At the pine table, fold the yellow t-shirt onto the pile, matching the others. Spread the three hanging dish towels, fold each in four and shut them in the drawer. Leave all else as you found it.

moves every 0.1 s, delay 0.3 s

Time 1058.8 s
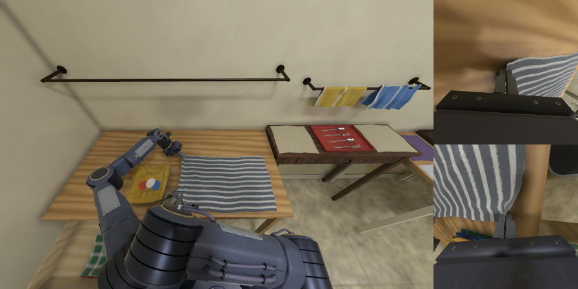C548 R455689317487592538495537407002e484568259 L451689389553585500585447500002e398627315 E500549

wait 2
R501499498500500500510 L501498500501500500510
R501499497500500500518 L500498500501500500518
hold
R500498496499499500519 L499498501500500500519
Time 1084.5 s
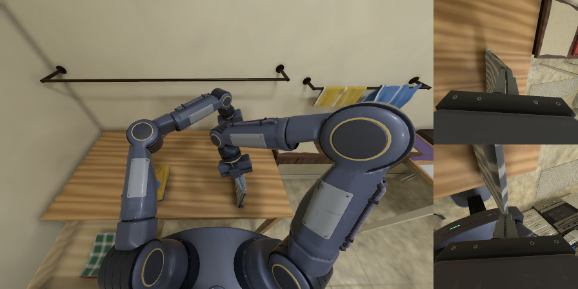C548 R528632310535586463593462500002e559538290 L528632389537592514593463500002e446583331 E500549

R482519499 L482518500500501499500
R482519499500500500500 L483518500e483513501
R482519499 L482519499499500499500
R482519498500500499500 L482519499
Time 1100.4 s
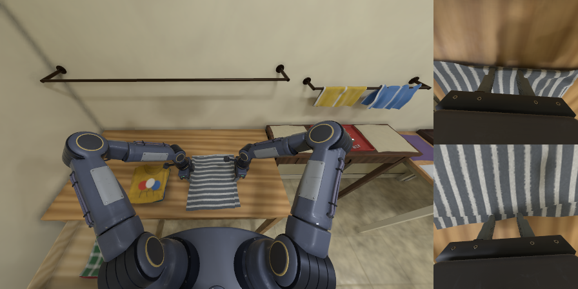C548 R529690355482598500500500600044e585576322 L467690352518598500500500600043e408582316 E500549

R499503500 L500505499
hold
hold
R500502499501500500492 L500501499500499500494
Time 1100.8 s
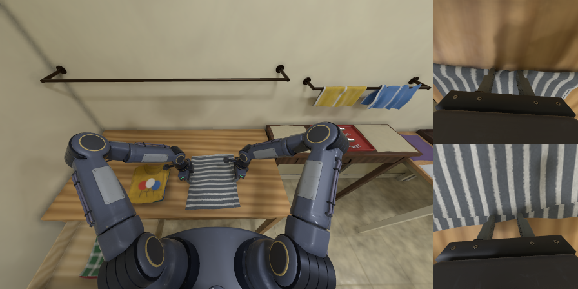C548 R529692355481598500500500600044e585578323 L466692352518598500500500600043e408584317 E500549

hold
L500501499500500500494
hold
hold
hold
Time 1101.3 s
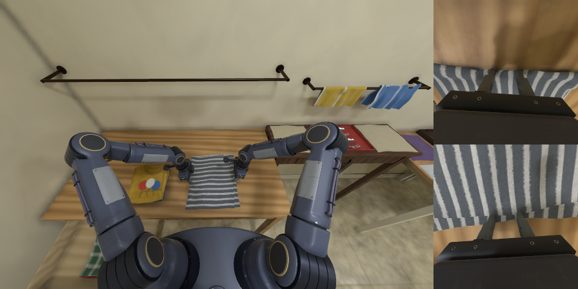C548 R529692355481598500500500600044e584578324 L466692352518598500499500600043e408583317 E500549

R500502500501500500493 L500500498499500500492
hold
L500501499
hold
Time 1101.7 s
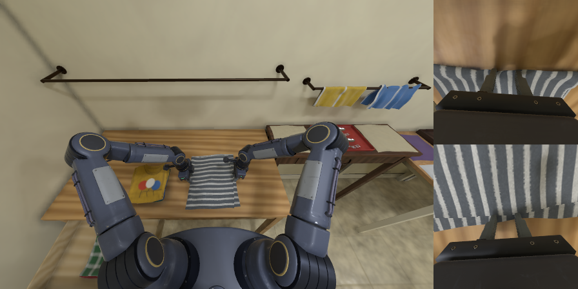C548 R529692355481598499500501600037e584578324 L466692353518598501500499600037e408583317 E500549

hold
R500503500500500500493 L500501498500500500494
hold
hold
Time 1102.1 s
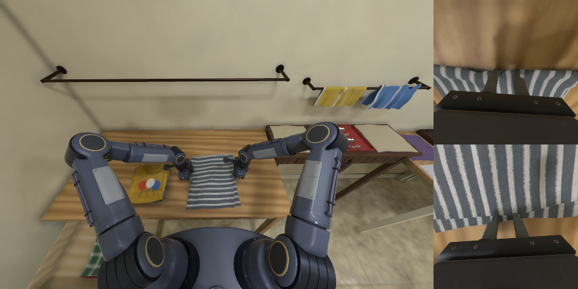C548 R529692355481598500500500600030e584578324 L466692353518598500500500600029e408584317 E500549

hold
R501502499501500501493 L500501498499500501493
hold
R501503500501500500500
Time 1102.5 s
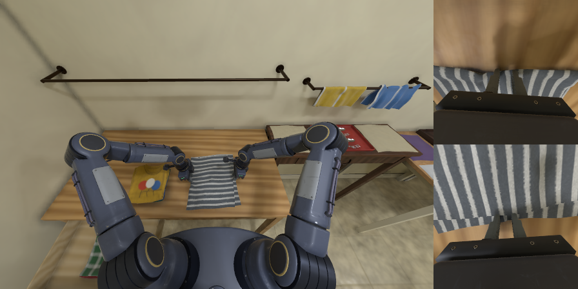C548 R529692355481598499500501600024e584579324 L466692353518598501500499600024e408584317 E500549

hold
R501503499501500500494 L500501499500500500495
hold
R501502499
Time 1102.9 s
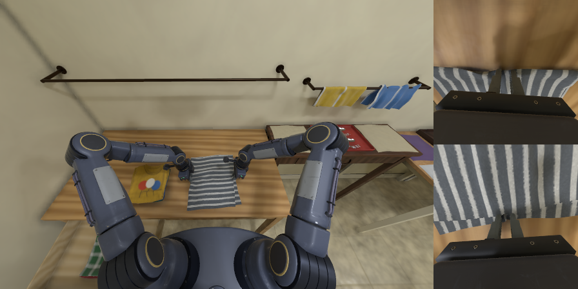C548 R529692355481598499500500600017e585579324 L466692353517599500500500600017e408583317 E500549

hold
R501503499500500500494 L500501498499500500494
R501503499500500500494 L500501498499500500494
L500501498500500500495
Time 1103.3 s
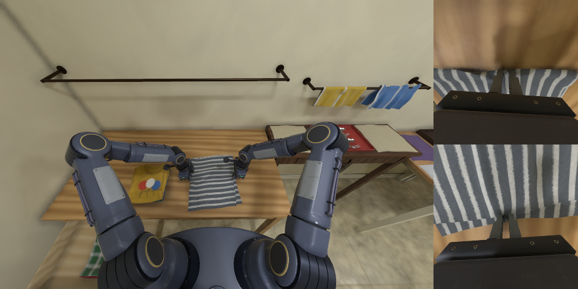C548 R529692355480598500500500600012e585578324 L466692353517599501500499600012e408583317 E500549

hold
R501503499
hold
hold
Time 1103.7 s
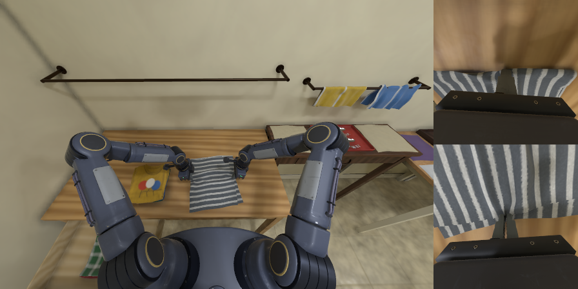C548 R529692355480598500500500600004e585579324 L466692353517599501500499600000e408583317 E500549

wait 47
L499497498
L499494498
L499491499e495499496
L499491499500500500512e495499496
L499494497e498497497
L500497495500500501523
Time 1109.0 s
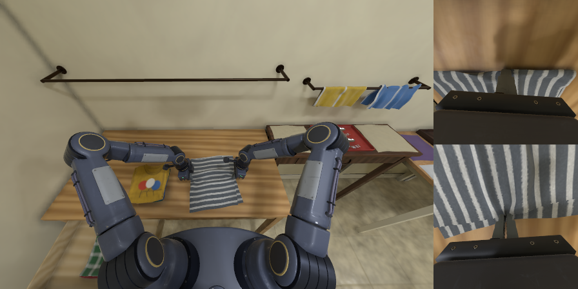C548 R529692355480598500500500600004e585579324 L466691352517599500500500600000e408583317 E500549

L500499494
L501499493500500501518
L501498493500500501500
L501498493500500501512
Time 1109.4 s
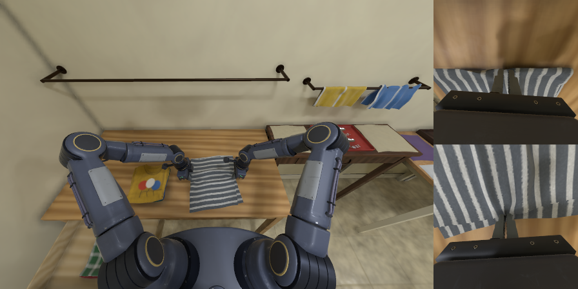C548 R529692355480598500500500600004e585579324 L465689351517599500500500600016e407581315 E500549

L500499494500500502500
L500499494
L501500496
L501502498
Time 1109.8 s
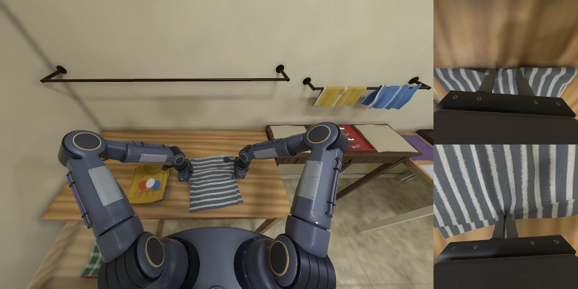C548 R529692355480598500500500600004e585579324 L465689349516599500500500600041e408579315 E500549

L501504499
L501505499
L501505499
L501505499
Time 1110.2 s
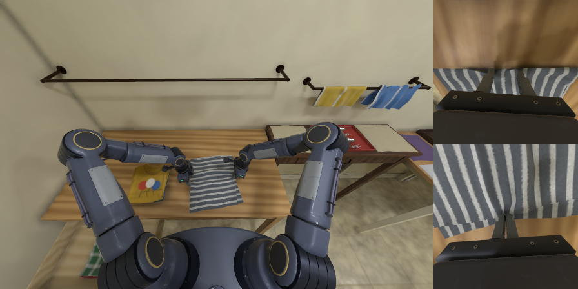C548 R529692355480598500500500600004e585579324 L466689348514599500500500600046e409579315 E500549

L500505499
L500505499
L500504500
L501503500
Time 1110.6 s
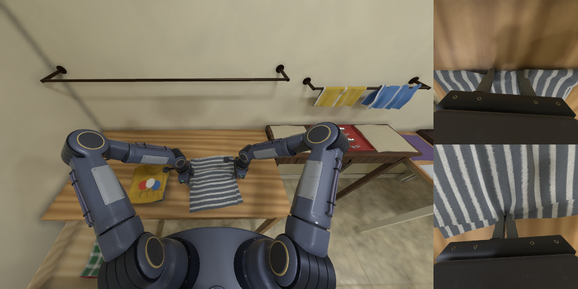C548 R529692355480598500500500600004e585579324 L466691347514599500500500600046e409580316 E500549

hold
L501502499499499500490
L500502499499500500490
L500502499499500500490
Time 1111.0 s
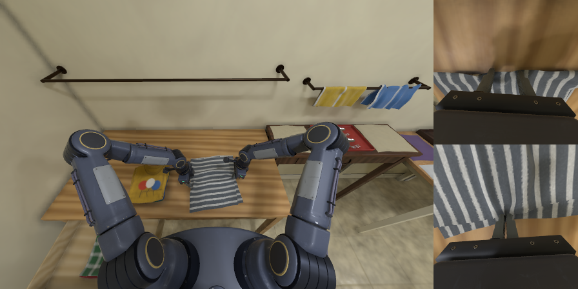C548 R529692355480598500500500600004e585579324 L466692348514599500500500600046e410581317 E500549

hold
hold
hold
L501502497499500500495
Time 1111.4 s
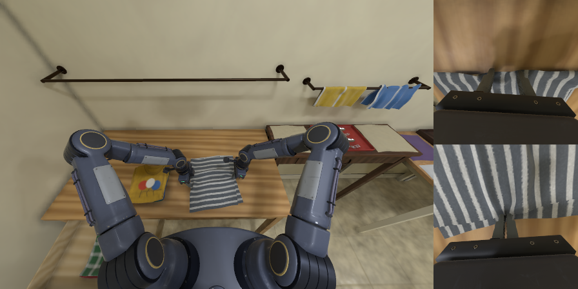C548 R529692355480598500500500600004e585579324 L466692348514599500500500600046e410581317 E500549

hold
hold
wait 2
L500502497
L500502497499500500492
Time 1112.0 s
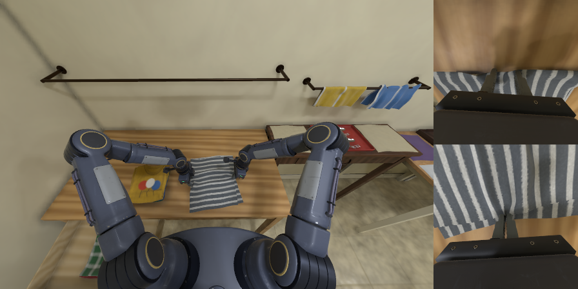C548 R529692355480598500500500600004e585579324 L466692348514599501500499600036e410580317 E500549

hold
hold
hold
L500502497499500500493
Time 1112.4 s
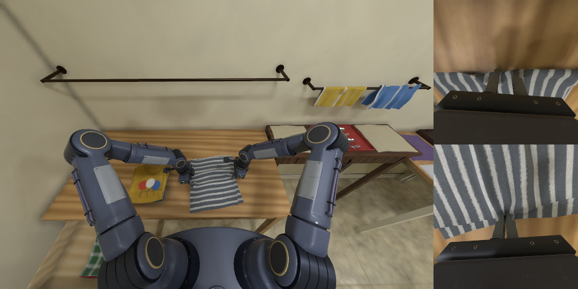C548 R529692355480598500500500600004e585579324 L466692348514599501500499600024e410580317 E500549

hold
L500502498499500500495
hold
hold
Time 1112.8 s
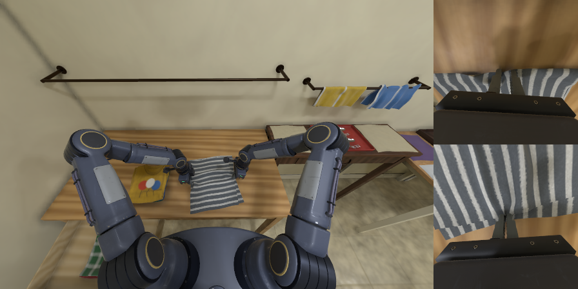C548 R529692355480598500500500600004e585579324 L466692348514599501500499600017e410580317 E500549

hold
L500502498500500500494
L500502498500500500494
hold
hold
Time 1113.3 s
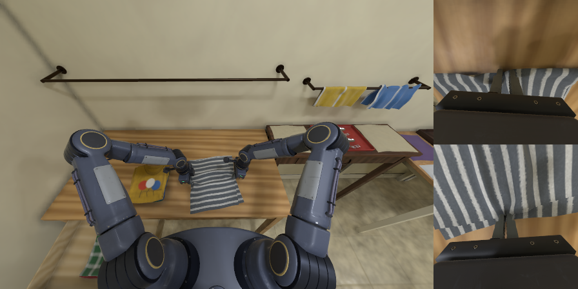C548 R529692355480598500500500600004e585579324 L466692348514599500500500600013e410580317 E500549

L500502498499500500495
hold
hold
hold
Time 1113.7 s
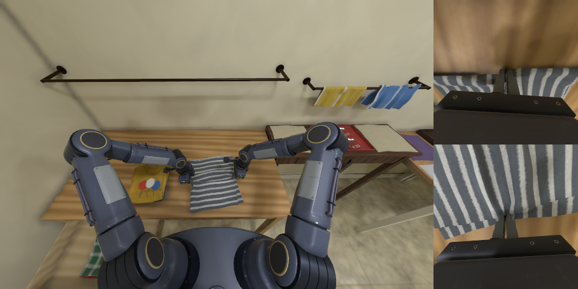C548 R529692355480598500500500600004e585579324 L466692348514599501500499600002e410580317 E500549

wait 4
L499502497499499500510
L499501497499499500518
L499500498
L499499498500500500526
L499497499500499500500
L500494499500498501521e498499498
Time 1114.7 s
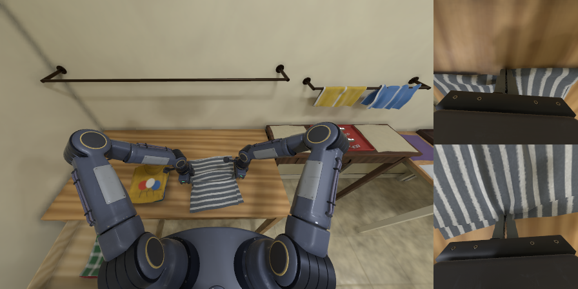C548 R529692355480598500500500600004e585579324 L466692348514599500499500600001e410580317 E500549

L500492498499497501500e500497498
L501492497499497501505e502494498
L502494498499495502500e506494501
L504497498500493502503e506497502
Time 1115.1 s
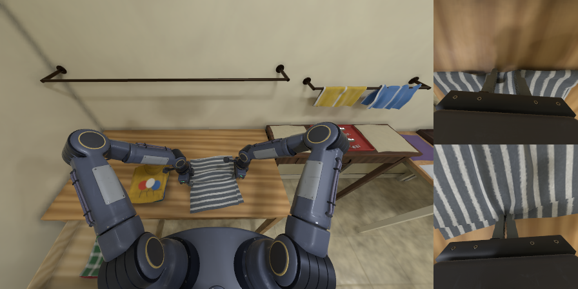C548 R529692355480598500500500600004e585578323 L466691347514599500498500600036e409580316 E500549

L506501497500493501500e507499504
L507503497499493501500
L505505498499495501500
L503507499
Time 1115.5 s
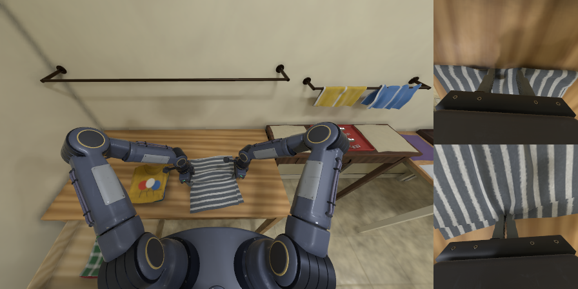C548 R529692355480598500500500600004e585578323 L467689347511599500491501600044e411577316 E500549

L500507499
L500506499
L500504499
L500503499500500500492
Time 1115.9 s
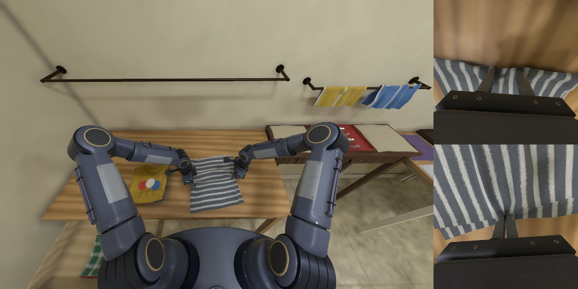C548 R529692355480598500500500600004e585578323 L468691346510599500484502599044e414578318 E500549

hold
hold
hold
hold
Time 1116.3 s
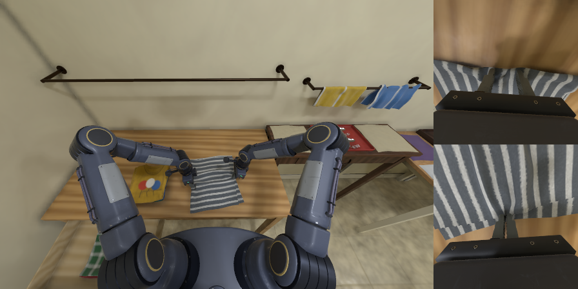C548 R529692355480598500500500600004e585579324 L468692346510599501484501599043e414578319 E500549

hold
L500503497499500500494
hold
L500503497499501500493
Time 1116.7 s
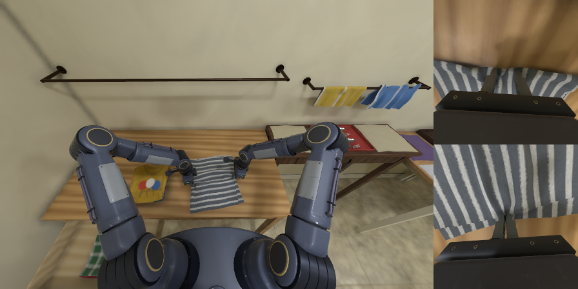C548 R529692355480598500500500600004e585579324 L468692347510599501484501599035e414578319 E500549

hold
L500502497499500500493
hold
L500503498499500500494
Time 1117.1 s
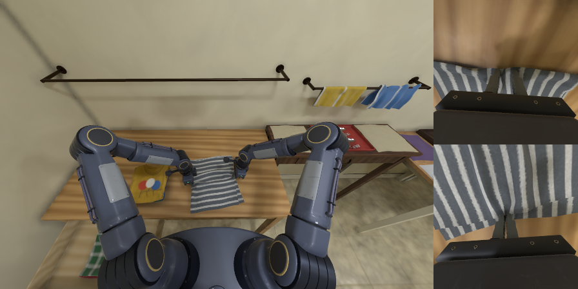C548 R529692355480598500500500600004e585579324 L468692347510599501484500599023e414578319 E500549

hold
R501503499500500499500 L500502498499500499494
L500503498499500499494
hold
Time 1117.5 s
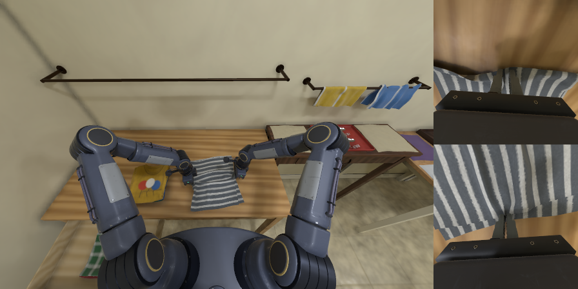C548 R529692355480598500500500600004e585579324 L468692347510599501484501599013e415578319 E500549

hold
hold
hold
hold
hold
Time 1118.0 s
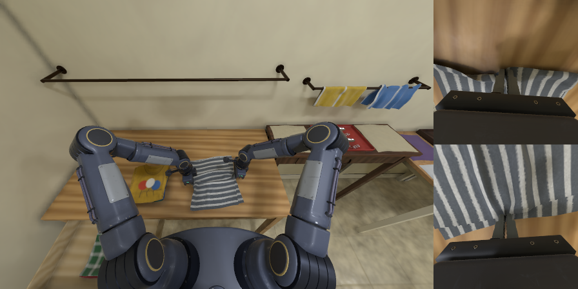C548 R529692356480598500500500600004e584578324 L469692346511599500484502599005e414579319 E500549

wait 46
R501500499 L499500499
R501496498 L499496499500501500500
R501492497 L500491500500502500495
R500487497 L500486500500502499500
R500484497 L500484500501502499500
R500484497 L499484500501502499500
R500484496 L500484502500503499500e493496493
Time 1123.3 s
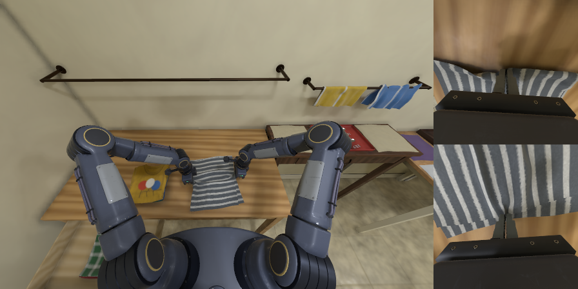C548 R529691355481598500500500600003e585577322 L468691346511599500485502599003e414577318 E500549

R500484496 L500484502500503499500e493498494
R500484495 L500484502500504499500
R501483495 L500483502501504499500
R501484494 L500484503501504500500
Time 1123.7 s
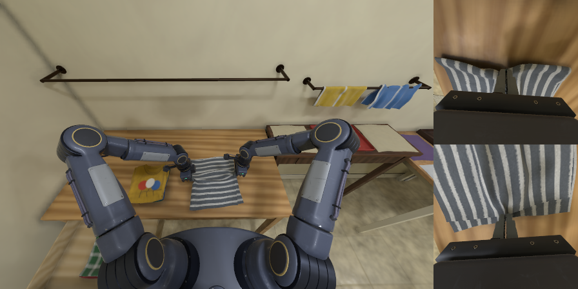C548 R529683354481598500500500600003e586573320 L468683347513599500489502599002e412574314 E500549

R500484494 L500484503501504500500
R500486494 L500486503500504500500
R500487495 L500487502500503499500
R501490496 L500490502500503499500
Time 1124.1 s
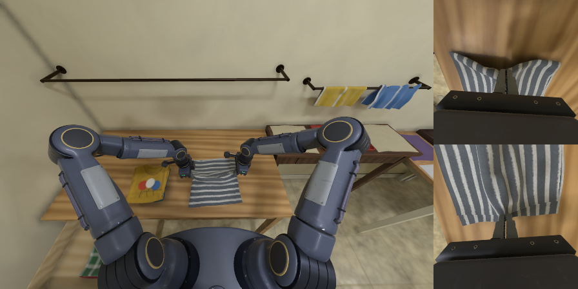C548 R529678352481598500500500600003e587568316 L468678348513599500494501600002e410572312 E500549

R500493497 L499493501
R500497498
hold
hold
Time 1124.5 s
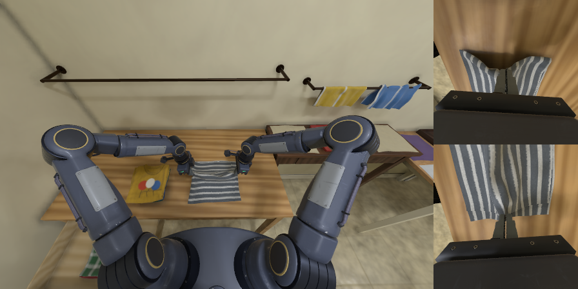C548 R529672350481598500500500600003e587565313 L468672350514599500500501600002e409570310 E500549

hold
hold
R500499499
L501500499
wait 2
L500499499
hold
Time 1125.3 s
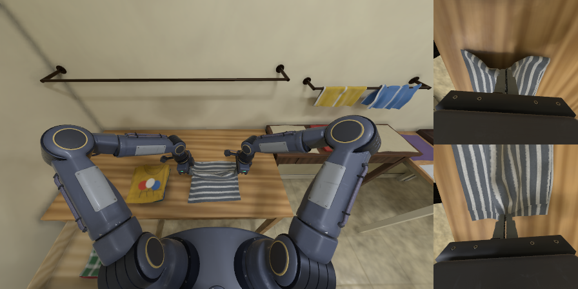C548 R529672350481598500500500600003e588564313 L468672350514599499500501600002e409570309 E500549

hold
R501495499 L500495499
R501491498 L499491498
R502486498 L499485498e497495494
R502482497 L498482498e497493492
R501479498 L498479498e498491491
R501478497 L499478497e499490490
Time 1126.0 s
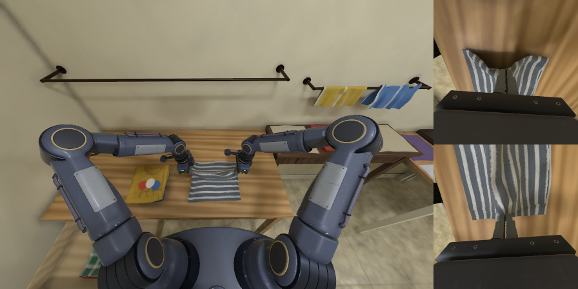C548 R529671350481598500500500600003e588563311 L468671350514599500500500600002e409569309 E500549

R501477498 L499477497e499490489
R501477497 L499478497e499490489
R501477497 L500477497501500500500e500490489
R501477497501500500500 L500477497e500489488
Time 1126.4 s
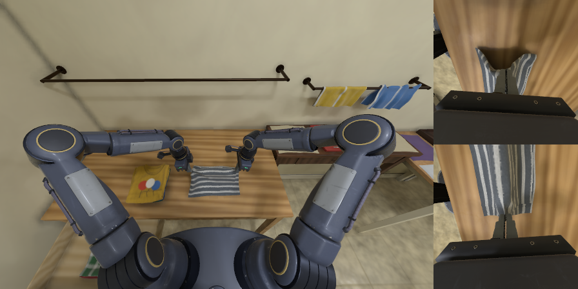C548 R530663350481598500500500600003e589559307 L467663349514599500500500600002e408565304 E500549

R500478496502500500500 L500478496502500500500e500489488
R500477496502500500500 L500477496502500500500
R500478495502501500500 L500477496502500500500
R500478495 L500478496502500500500
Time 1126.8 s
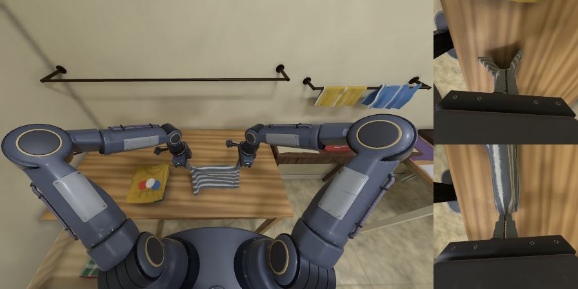C548 R530653349481598500500500600003e590555302 L467653348514599501499500600002e408560299 E500549

R500477495502500500500 L500477495502500500500
R501478496502500500500 L500478495502500500500
R500479496502500500500 L500479495502500500500
R500482496 L500482496
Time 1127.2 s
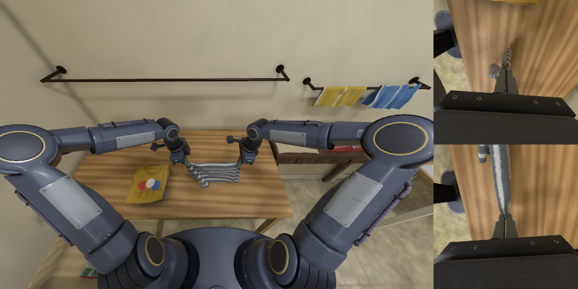C548 R530645347481598503500497600003e590550295 L467645347514599503499497600002e408555293 E500549

R500486496501500500500e502497492 L500486496501500500500e500496492
R500490497 L500490497e499498495
Le499499498
L500498499
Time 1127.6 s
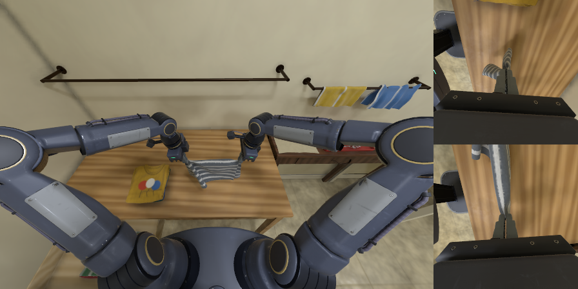C548 R530636346481598506500494600003e590546290 L467636345514599506499494600002e409550288 E500549

hold
hold
hold
hold
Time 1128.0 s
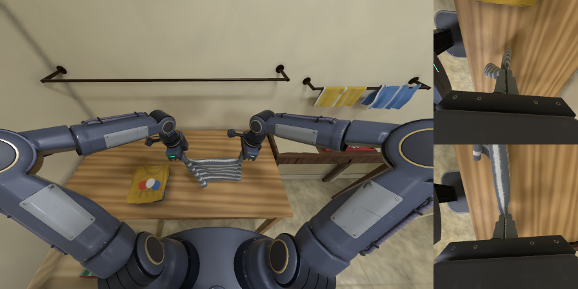C548 R530633345481598506501494600003e590546288 L467633345514599506499494600002e409550286 E500549

R500499499501500500500
hold
hold
hold
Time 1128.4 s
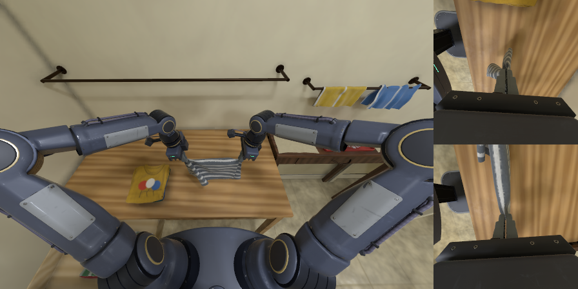C548 R530633345481598506501494600003e590546288 L467633345514599506499494600002e409550286 E500549

hold
hold
hold
hold
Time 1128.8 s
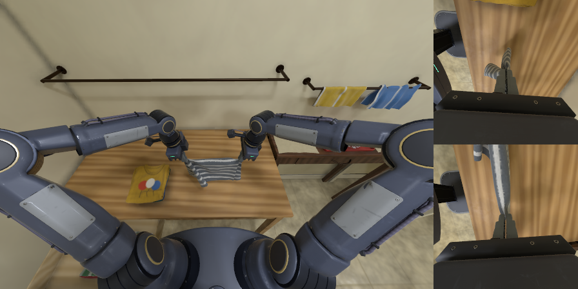C548 R530633345481598507501493600003e590546288 L467633345514599506499494600002e409550286 E500549

hold
hold
hold
hold
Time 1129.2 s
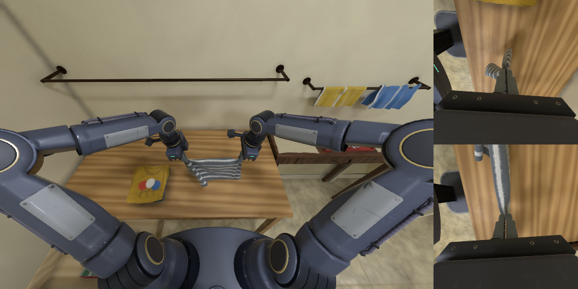C548 R530633345481598507501493600003e590546288 L467633345514599506499494600002e409550286 E500549

hold
hold
hold
hold
L500499499502500502500
